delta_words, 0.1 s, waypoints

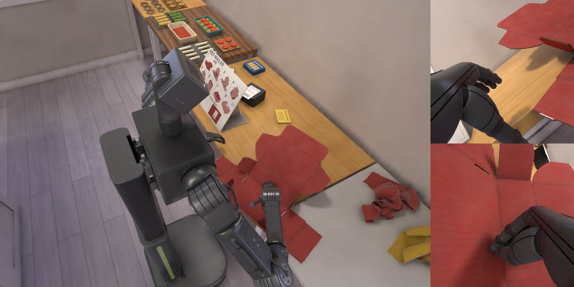R 249 1048 572, 27 96 3, -7 -1 100, 0, tips 9 40 102, 19 39 104, 3 47 105, -11 42 102, -23 43 91. L 11 1010 823, 53 85 4, -82 52 -25, 81, tips 12 11 103, 17 -89 104, 3 -90 105, -11 -90 102, -24 -88 86. Base. Camera 1884, 1 77 64, 100 -1 0

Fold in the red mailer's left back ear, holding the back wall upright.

R right 1 tipaway 0t502501500i500501500m500498499r500500500l500500500 L left 38 down 11 near 6 tipaway 4 ccw 10 tipright 8t500500501i501499500m499500500r500500500l500500500 B500500500
